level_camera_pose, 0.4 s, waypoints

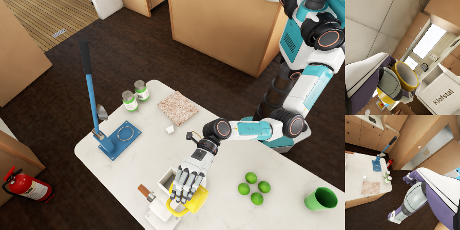R 133 298 769, 0 100 0, -100 0 -7, 93, tips 15 -10 122, 21 103 119, 4 105 123, -13 105 119, -28 101 98. L -32 622 142, -31 56 -77, 43 80 41, 69, tips 15 -5 123, 21 -92 122, 4 -87 123, -12 -88 120, -28 -100 99. Camera 918, -8 83 55, 100 10 0
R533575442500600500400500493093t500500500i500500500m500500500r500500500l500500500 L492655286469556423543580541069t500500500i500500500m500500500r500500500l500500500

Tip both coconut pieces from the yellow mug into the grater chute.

R534575442 L490655287477548416555578529053t503468494i499514501m500501500r500502500l500502501
